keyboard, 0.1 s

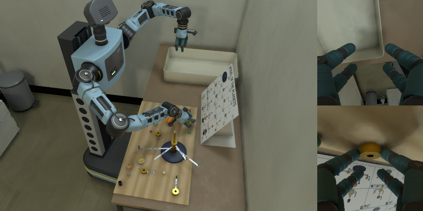R 183 1141 1005, 59 74 30, -46 0 89, 28, tips 19 -22 131, 19 23 132, -19 19 131, -19 -19 131. L 140 903 1417, 0 100 0, -34 0 -94, 43, tips 19 30 131, 19 -29 131, -19 -29 131, -19 29 131. Base. Camera 1175, 0 71 70, 100 0 0

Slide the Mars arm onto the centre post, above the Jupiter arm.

R> x16 thumb 0 5 -3 index 0 -9 -5 middle 0 -9 -5 ring 0 9 -5
